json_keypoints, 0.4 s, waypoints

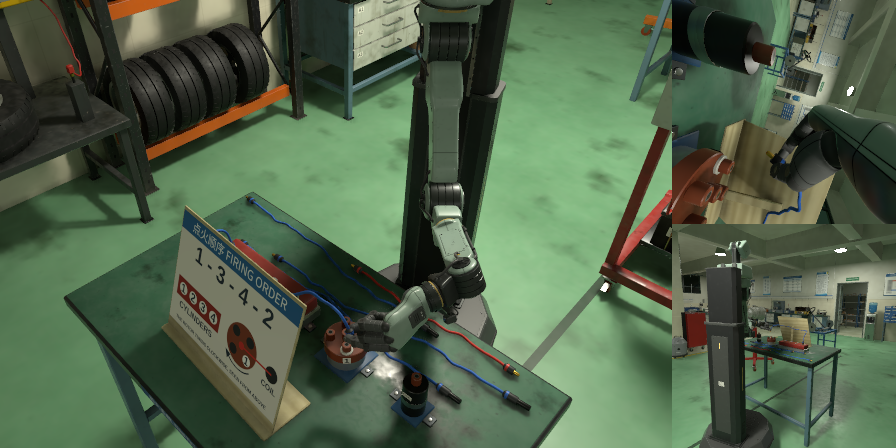R 759 65 968, 20 -91 -37, 98 18 10, 3, tips 23 40 149, 21 70 150, 8 54 76, -13 51 67. Base. Camera 1470 389 1920, -68 -35 -64, -45 90 -1
{"arm": {"points": [734.5, 174.5, 1011.8, 747.5, 63.4, 966.8, 770.0, 67.5, 969.0], "thumb": [22.8, 40.3, 148.6], "index": [21.3, 70.3, 150.2], "middle": [7.9, 54.4, 75.9], "ring": [-13.4, 51.4, 67.1]}, "base": [0.0, 0.0, 0.000]}

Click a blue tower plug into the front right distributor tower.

{"arm": {"points": [713.4, 163.5, 971.0, 728.5, 45.3, 953.6, 748.0, 49.1, 955.8], "thumb": [25.5, 70.3, 136.6], "index": [27.1, 41.4, 137.4], "middle": [7.8, 53.6, 76.5], "ring": [-13.4, 51.0, 67.3]}, "base": [0.1, 0.0, 0.000]}
